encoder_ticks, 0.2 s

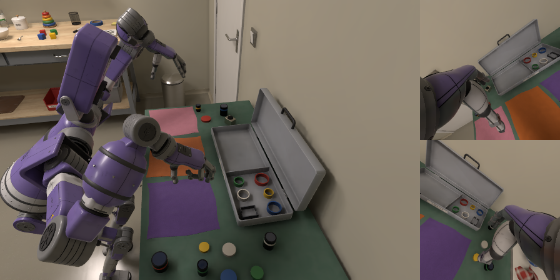R joints 151 76 -72 111 -92 97 -144, 472 -338 1064, 1 0 -100, 100 -4 1, 74, tips 15 2 124, 24 91 125, 6 91 125, -10 40 66. L joints 164 38 -69 104 96 -110 68, 440 109 1166, 0 0 -100, -100 0 0, 96, tips 15 12 123, 21 -106 124, 4 -106 125, -13 -107 122. Torso joints 264. Base. Camera 437 -832 1613, 14 76 -64, 98 -18 0
3765,2912,1225,3315,1000,3151,415,74,15,2,124,24,91,125,6,91,125,-10,40,66,3914,2477,1263,3235,3144,792,2820,96,15,12,123,21,-106,124,4,-106,125,-13,-107,122,264,0,0,2048

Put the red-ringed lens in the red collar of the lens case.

3736,3013,1226,3386,1003,3123,404,71,15,6,124,24,87,125,7,91,125,-10,40,66,3914,2477,1263,3235,3143,791,2820,96,15,12,123,21,-106,124,4,-106,125,-13,-107,122,264,0,0,2048
